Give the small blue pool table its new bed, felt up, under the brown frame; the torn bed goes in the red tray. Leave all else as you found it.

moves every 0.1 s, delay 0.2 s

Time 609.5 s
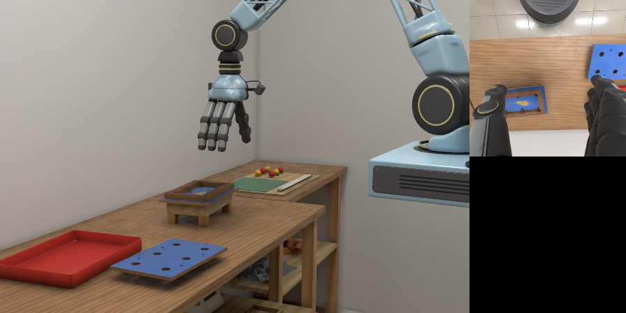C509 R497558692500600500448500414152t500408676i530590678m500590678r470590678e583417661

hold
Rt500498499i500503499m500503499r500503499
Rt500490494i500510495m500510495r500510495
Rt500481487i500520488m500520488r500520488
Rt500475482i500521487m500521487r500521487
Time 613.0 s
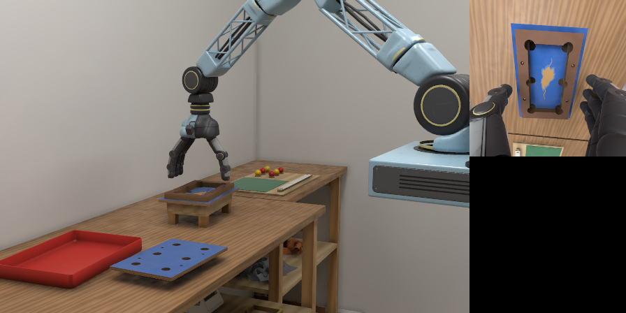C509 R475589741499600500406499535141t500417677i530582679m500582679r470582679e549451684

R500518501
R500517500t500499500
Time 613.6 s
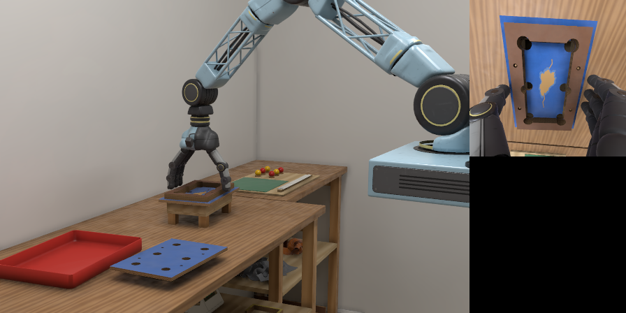C509 R475598742499600500407499536146t500414676i530583678m500583678r470583678e546455686

R500502500t500510500i500491500m500491500r500491500
Rt500511500i500490500m500490500r500490500
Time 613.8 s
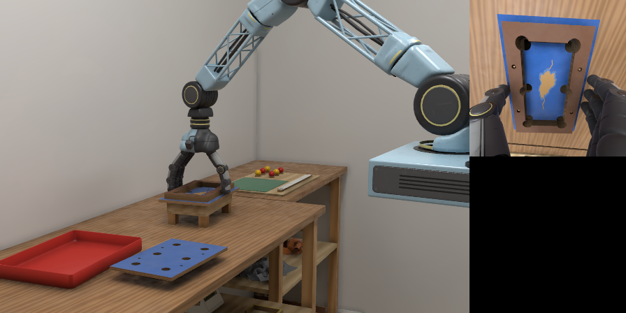C509 R475600741499600500407499536143t500416676i530582678m500582678r470582678e545456687

Rt500498500i500500501m500500501r500500501
Rt500501502i500501501m500501501r500501501
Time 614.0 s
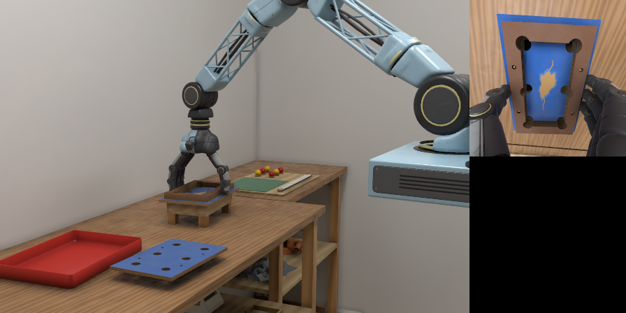C509 R475600741499600500407499536133t500420675i530576678m500576678r470576678e545457687

Rt500505503i500500501m500499501r500499501
Rt500508503i500496501m500496501r500496501
R500500500
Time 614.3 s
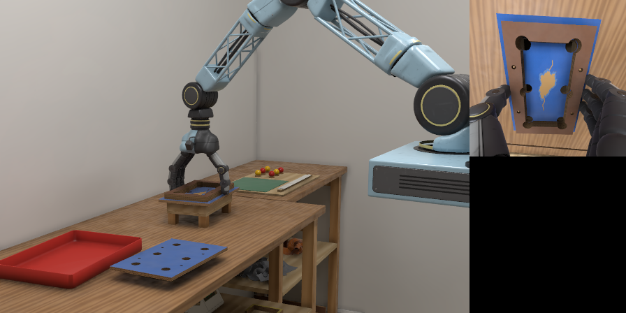C509 R475600741499600500407499536136t500418675i530577679m500577679r470577679e545457687

Rt500508501i500495500m500495500r500495500
R500497500i500496500m500496500
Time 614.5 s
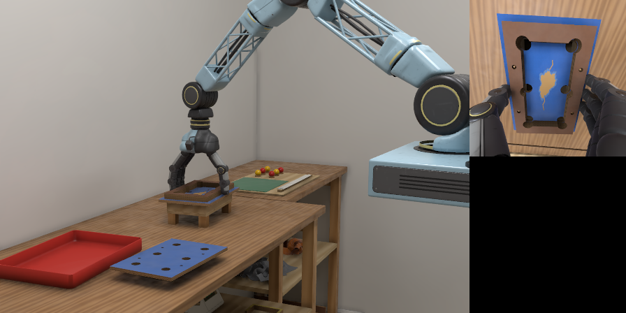C509 R475600741499600500407499536133t500419677i530575679m500575679r470575679e545457687

R500493500t500508501
R500487500
R500483498r500497501
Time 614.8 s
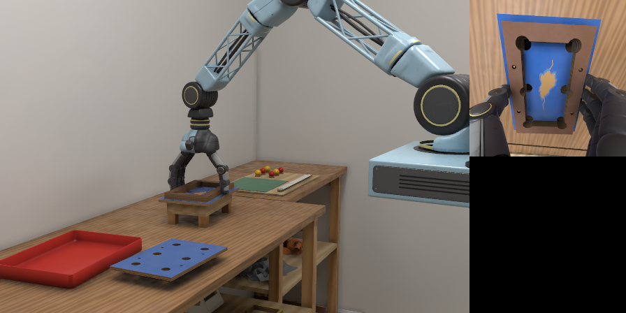C509 R475600741499600500407499536132t500419676i530574679m500574679r470575679e545456687

R499483489
R498485477
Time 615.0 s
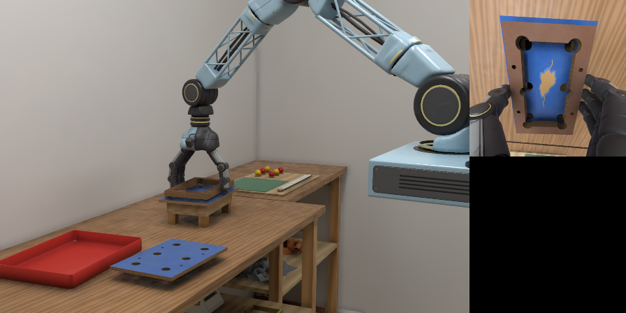C509 R475597741499600501407499536132t500420676i530574679m500574678r470575678e546455686

R497490462500501500500
R496494452
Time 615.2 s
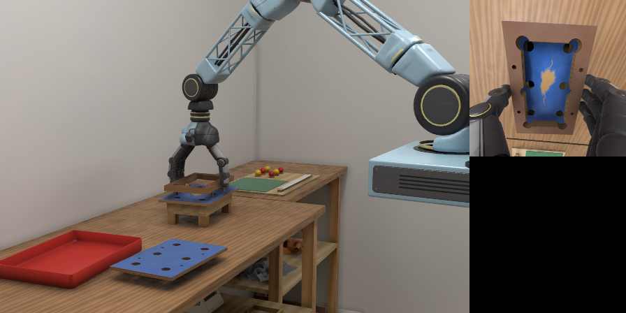C509 R475593740499600500407499536132t500420676i530575678m500575678r470575678e547452684

R496498447500502499500
R495500447
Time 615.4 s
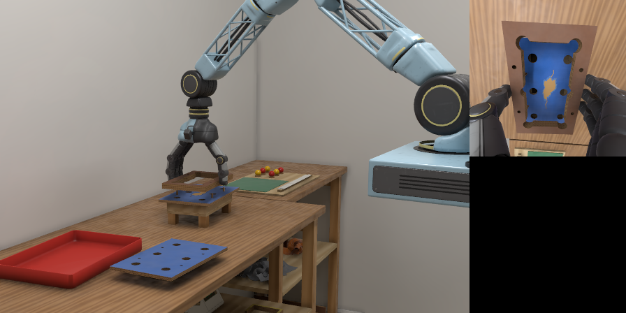C509 R474591732499600501407498536132t500420676i530575678m500575678r470575678e547448680

R495501447500501500500
R495502447499502500500
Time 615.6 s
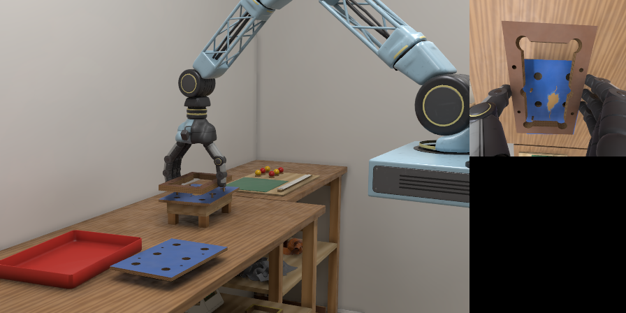C509 R473590720499600501407499538132t500420676i530575678m500575678r470575678e547445673

R495503447
R495504447500501500500
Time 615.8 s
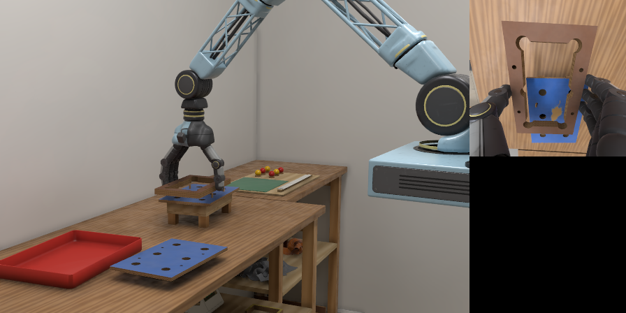C509 R471591709499600501408498539132t500420676i530575678m500575678r470575678e546442667

R496505446500502500500
R496505446
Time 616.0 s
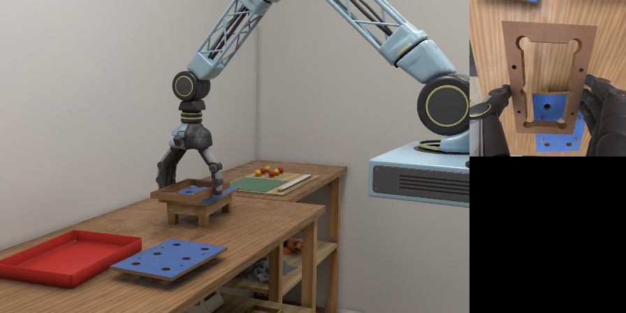C509 R470591697499600500408499540132t500420676i530575678m500575678r470575678e544441661

R495506447499501499500
R495507447499501500500
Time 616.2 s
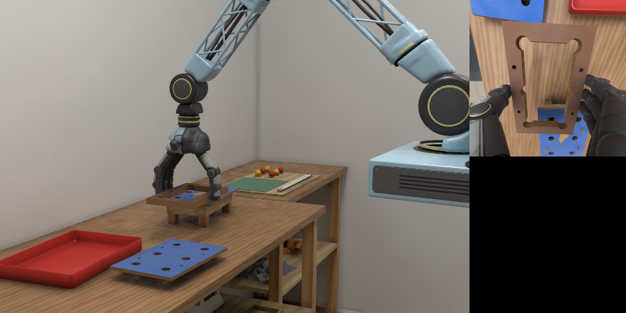C509 R469592685499600501409498541132t500420676i530575678m500575678r470575678e543439655

R495508447500502500500
R495507447500502500500
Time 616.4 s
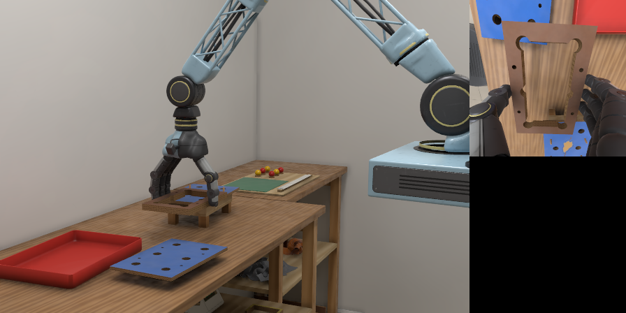C509 R468594673499600501409499542132t500420676i530575678m500575678r470575678e541439649

R495508447
R496510448500501500500
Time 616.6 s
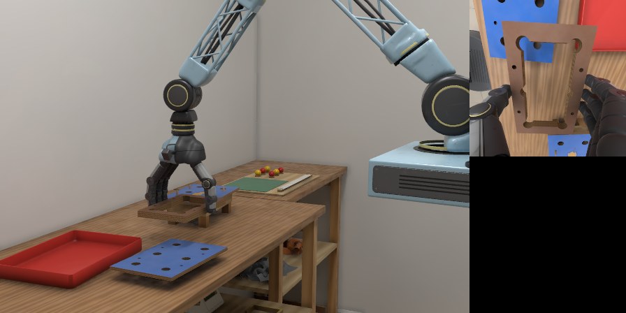C509 R466595662499600501410499544132t500420676i530575678m500575678r470575678e540438643

R496510448500502500500
R495511449499502500500
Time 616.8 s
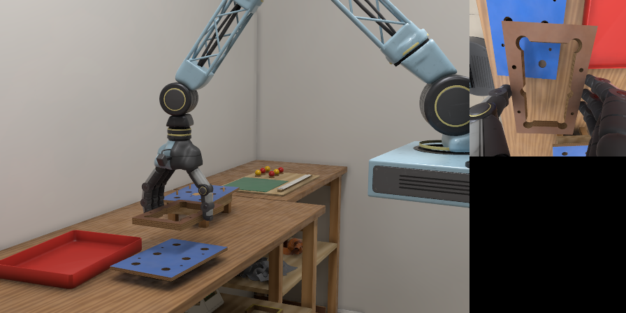C509 R465597650499600501410499544132t500420676i530575678m500575678r470575678e538439636

R496511454
R497511460500501500500
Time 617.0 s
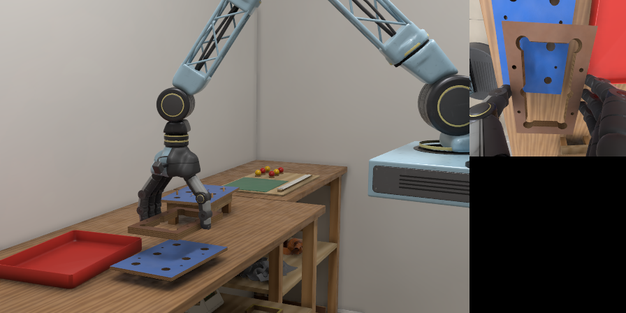C509 R464600639499600501411499546132t500420676i530575678m500575678r470575678e536440629

R497509470
R498506481
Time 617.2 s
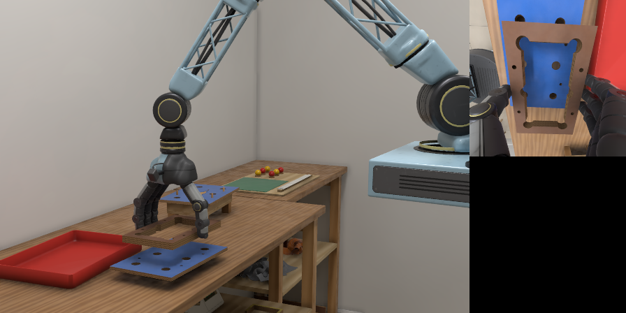C509 R463602628499600500412499547132t500420676i530575678m500575678r470575678e534442624

R500503492
hold
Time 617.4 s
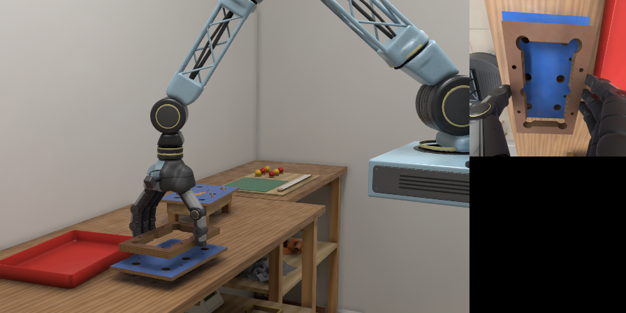C509 R462604621499600501412499547132t500420676i530575678m500575678r470575678e532443619

R500500500
hold
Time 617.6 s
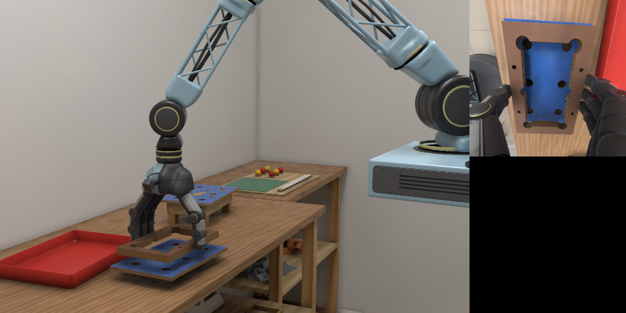C509 R462605619499600501412499547132t500420676i530575678m500575678r470575678e532444618

hold
R502503500500501500500
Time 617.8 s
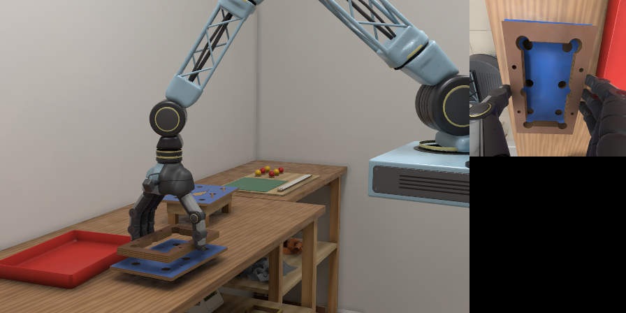C509 R462605619499600501412499547132t500420676i530575678m500575678r470575678e532444618

R503508499
R502511499
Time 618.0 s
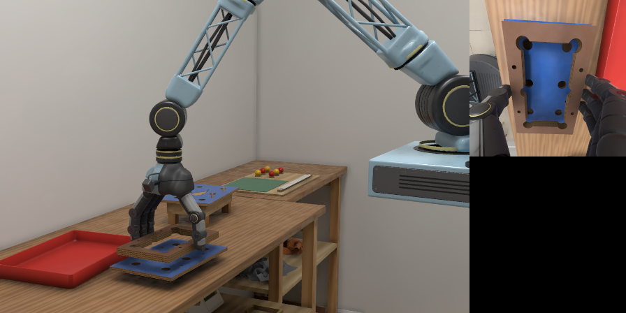C509 R462605619499600500412499547132t500420676i530575678m500575678r470575678e532444618

R501511500t500505502i500497501m500497501
R500509500t500502500i500499500m500499500r500499500
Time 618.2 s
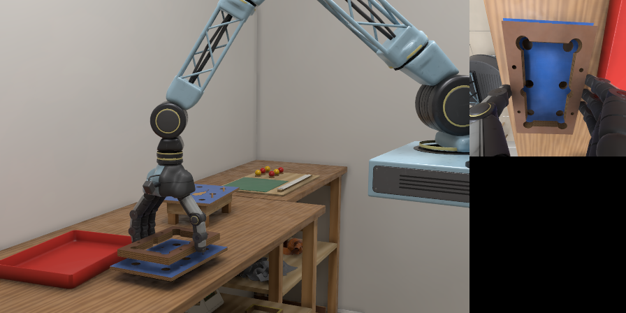C509 R462607619499600501412499548132t500420676i530575678m500575678r470575678e531444618

R500506500t500499500i500501500m500501500r500501500
R500504500
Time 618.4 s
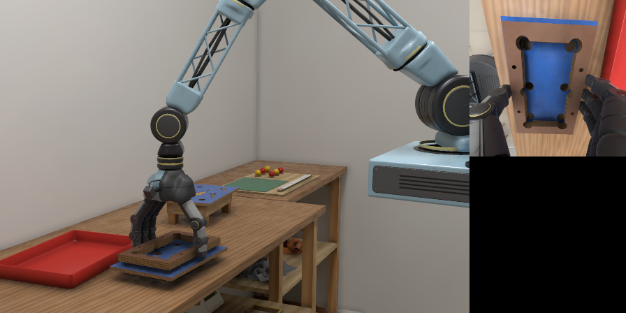C509 R463609618499600501412499548132t500420676i530575678m500575678r470575678e530446618

Ri500501500m500501500r500501500
Rt500499500i500501500m500501500r500501500
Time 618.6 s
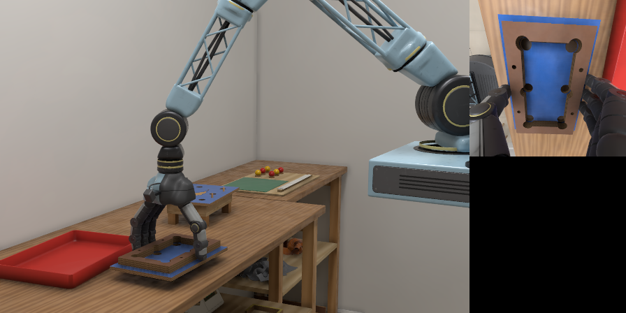C509 R463611618499600501412499548133t500419676i530575678m500575678r470576678e529447618

Rt500497500i500503500m500503500r500503500
Rt500494500i500507500m500507500r500506500
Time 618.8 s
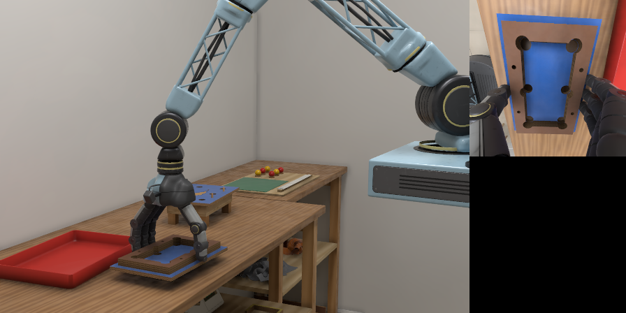C509 R463612618499600500412499548135t500418676i530576678m500576678r470577678e529447618

Rt500496500r500506500
Rt500499500
hold
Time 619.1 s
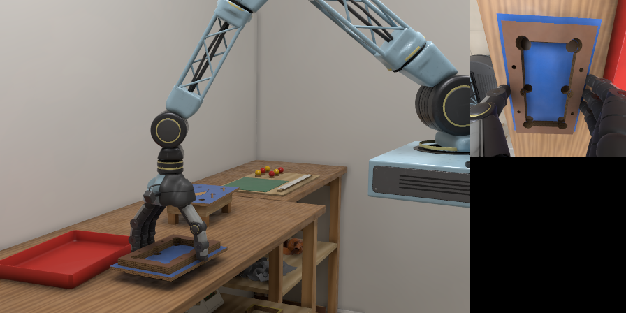C509 R463612618499600500412499548141t500415676i530579678m500580678r470580678e529447618

R500496500
R500492500
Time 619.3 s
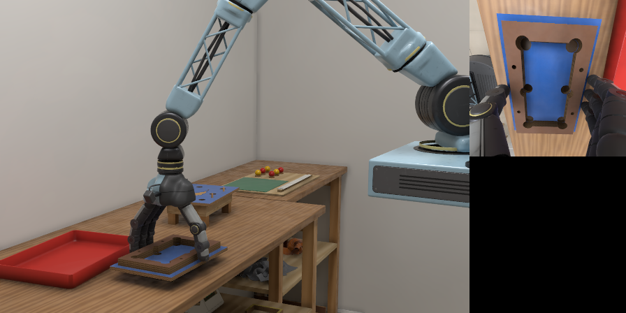C509 R463612619499600500412499548147t500414676i530583678m500583678r470583678e529447618

R500486500
R500481502t500499500i500502500m500501500r500501500
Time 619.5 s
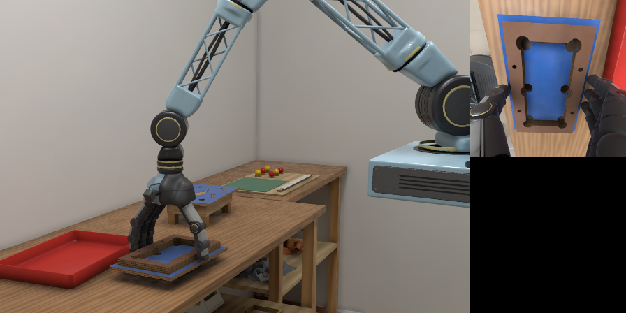C509 R462610618499600500412499548146t500414676i530583678m500583678r470583678e529447618

R501476509t500495500i500505500m500505500r500505500
R502475518500499499500t500492499i500508499m500508499r500508499
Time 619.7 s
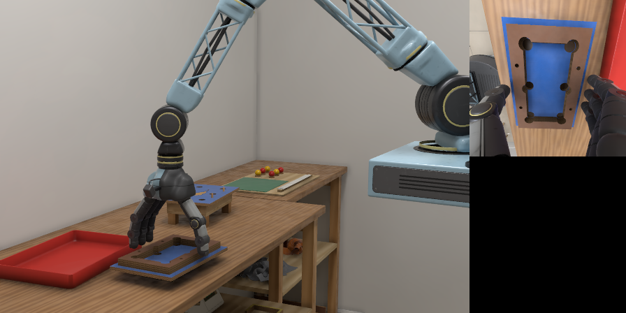C509 R462607618499600500412499548146t500414676i530583678m500584678r470583678e530445618

R502477532t500491498i500510497m500510497r500510497
R503480545500498500500t500491496i500509496m500509496r500509496
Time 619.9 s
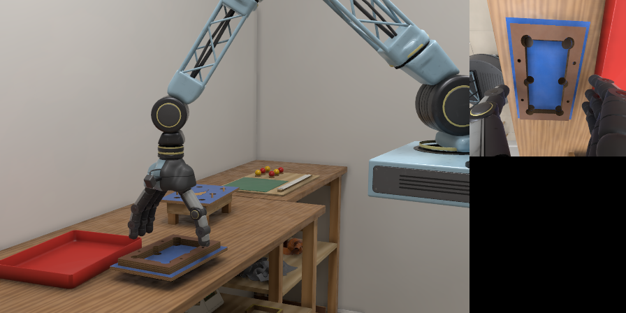C509 R463602621499600501412499548152t500411676i530587678m500587678r470587678e533442618

R504484552
R505488553500498500500
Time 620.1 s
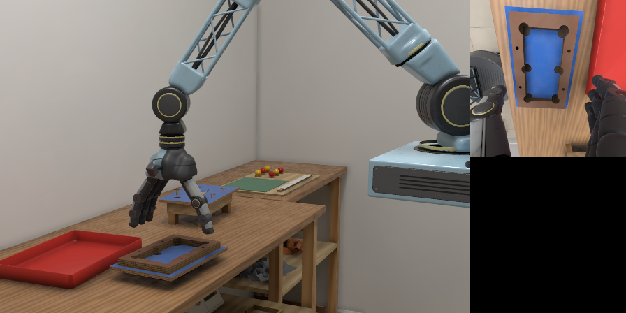C509 R463597629499600501412499547152t500406674i530593677m500593676r470592677e536439622

R505491553
R505492554500499500500
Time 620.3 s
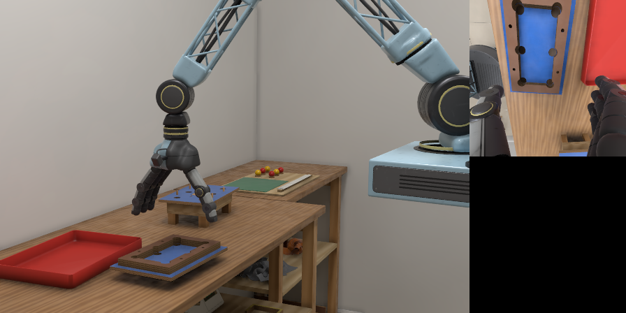C509 R465594641499600500411499546152t500402672i530597674m500597674r470597674e539437629

R505493555500499500500t500499500
R504495554500498500500
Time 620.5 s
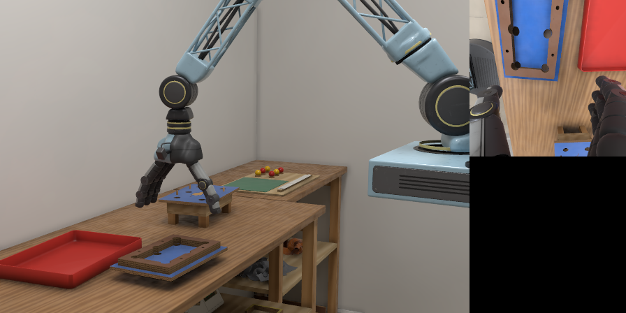C509 R466592649499600500411499545152t500401672i530597674m500597674r470597674e541436635

R504497554
R504498554500499500500
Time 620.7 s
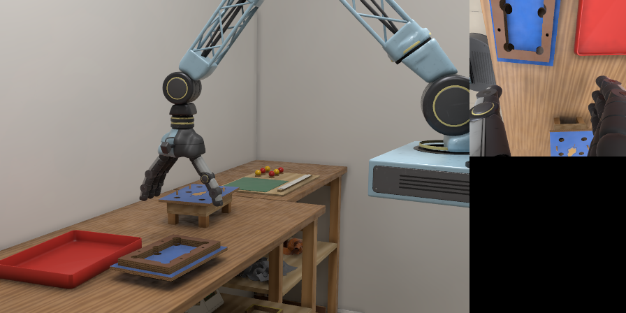C509 R467590664499600500410499543152t500400671i530597674m500597674r470597674e542436642

R505498554500498500500
R505498554
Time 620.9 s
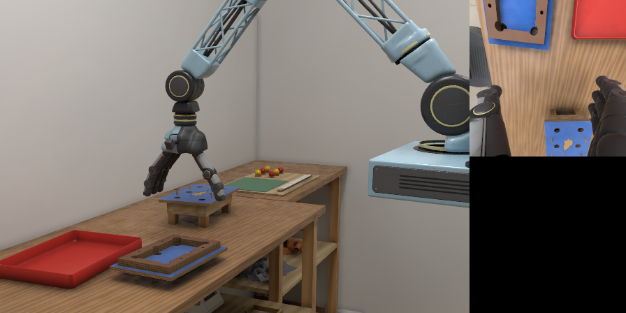C509 R468590676499600500409499542152t500400671i530597674m500597674r470597674e543437648

R505499554501499501500
R504501554501498501500
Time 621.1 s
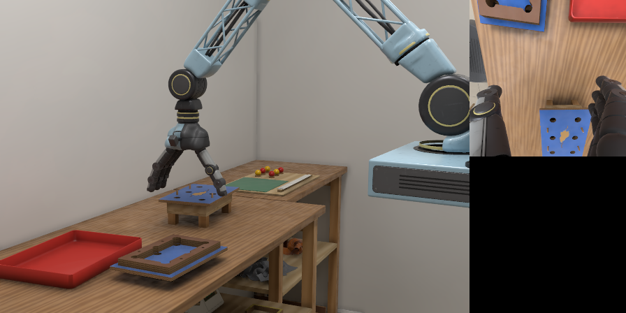C509 R469589688499600500409499541152t500400672i530597674m500597674r470597674e544438655

R504501554
R505502555500499500500
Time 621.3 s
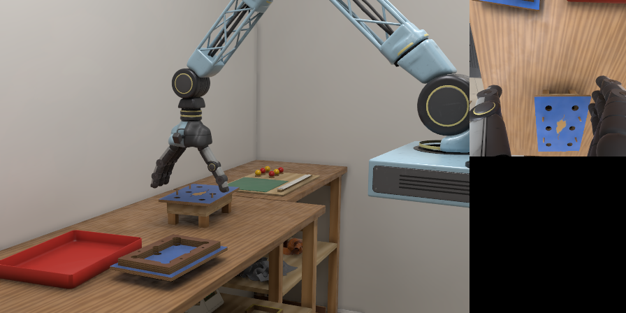C509 R470589700499600500408499540152t500400672i530597674m500597674r470597674e545439661

R505503555500498500500
R505504554
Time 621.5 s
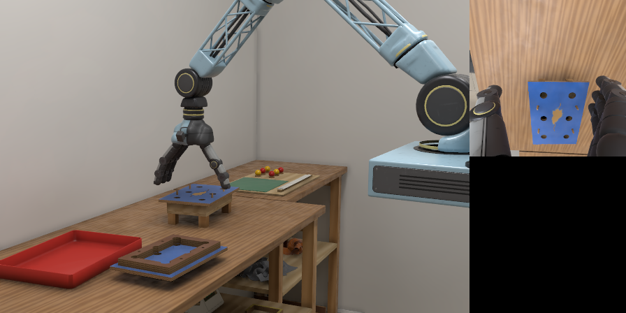C509 R471590712499600500408499539152t500400672i530597674m500597674r470597674e546442667

R505505548501499501500
R504505542501499501500
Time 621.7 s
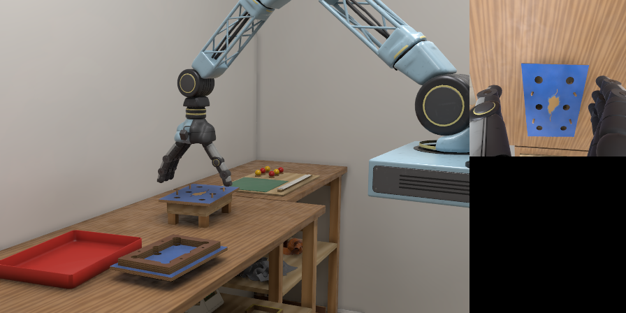C509 R473590724499600500407499537152t500400672i530597674m500597674r470597674e547445674

R503504531
R501504520
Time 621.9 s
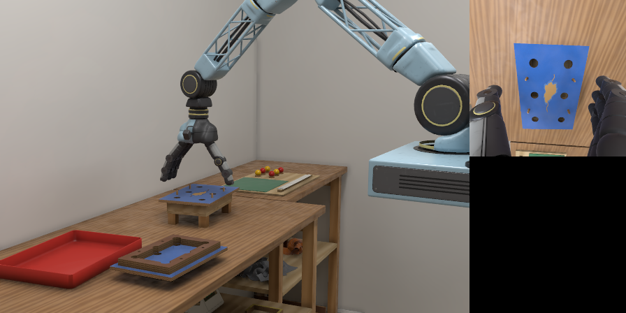C509 R474591734498600500407498537152t500400672i530597674m500597674r470597674e547449680

R500502509
hold
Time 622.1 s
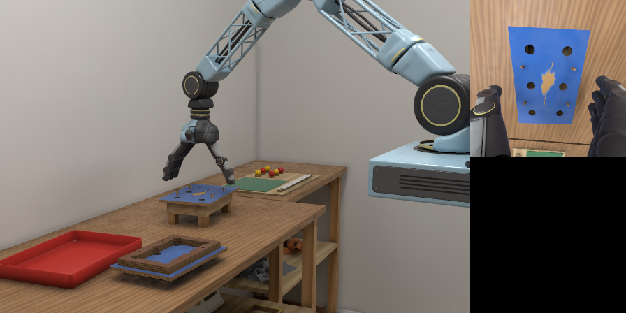C509 R475592740498600500407498536152t500400672i530597674m500597674r470597674e548452684

hold
hold
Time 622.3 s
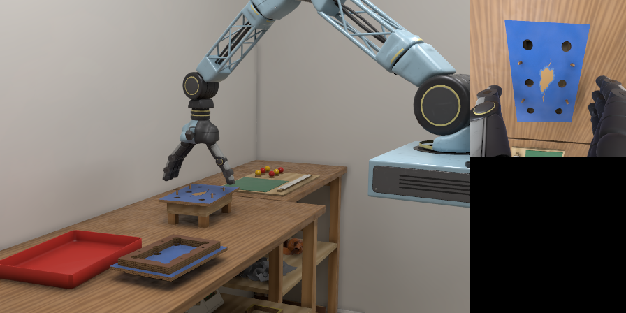C509 R474593742498600500407498536152t500400672i530597674m500597674r470597674e548453685

R500504500500499500500
R500510500
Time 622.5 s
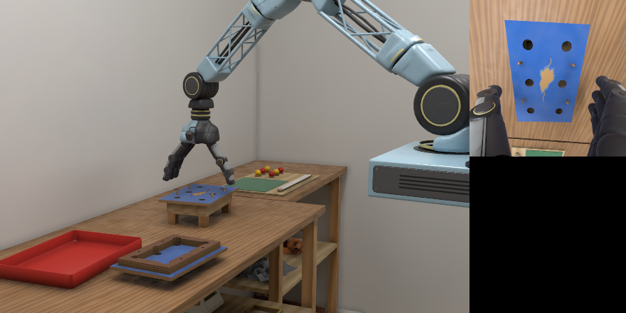C509 R475593742498600501407498536152t500400672i530597674m500597674r470597674e548453685

R500515500
R500517500t500501501i500499501m500499501r500499501
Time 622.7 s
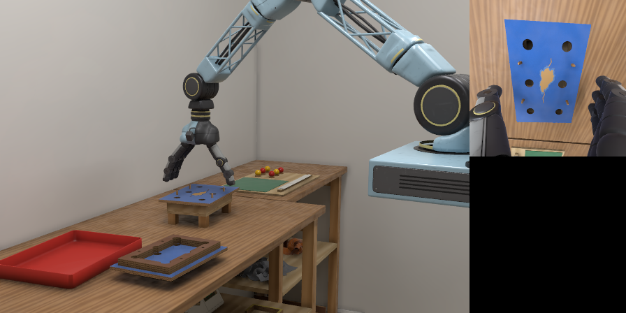C509 R475594742498600500407498536152t500400672i530597674m500597674r470597674e547453685

R500516500t500505503i500495503m500496503r500496503
R500514500t500508504i500492504m500493504r500492504
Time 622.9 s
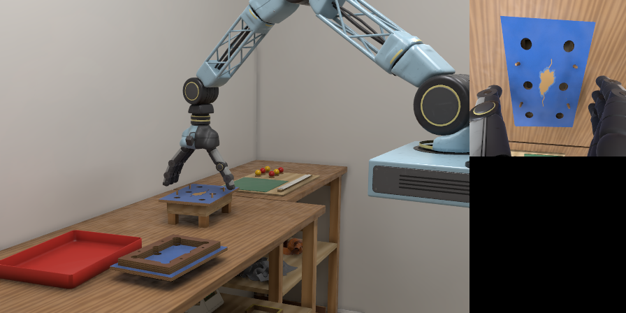C509 R474598742498600500407498535152t500400672i530597674m500597674r470597674e546455686

R500510500t500511503i500489503m500490503r500489503
R500505500t500511502i500489502m500489502r500488502
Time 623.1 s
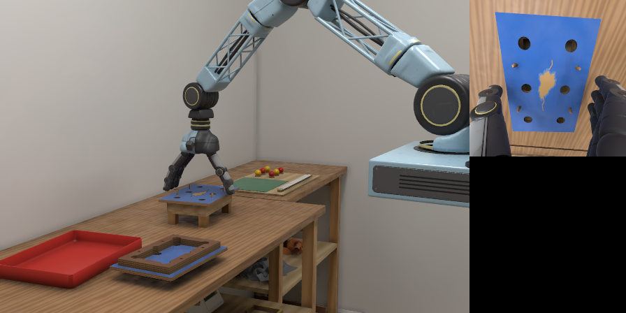C509 R474600742498600500407498535152t500401672i530596675m500597675r470597675e545457687

R499503500t500496498i500494501m500493501r500494501
R498503500t500493497i500499501m500500501r500499501
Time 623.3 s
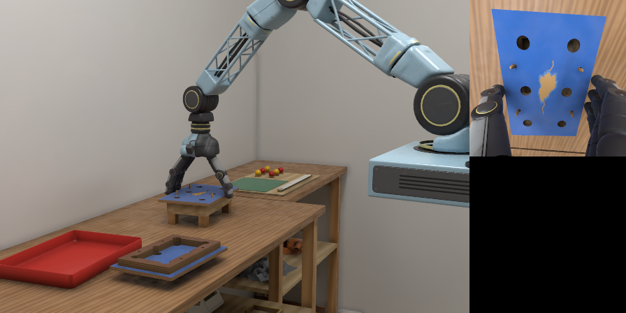C509 R475603742498600500407498535152t500406674i530588678m500589678r470588678e545458688

Rt500497499i500499501m500500501r500499501
Rt500503502i500497502m500497502r500497502
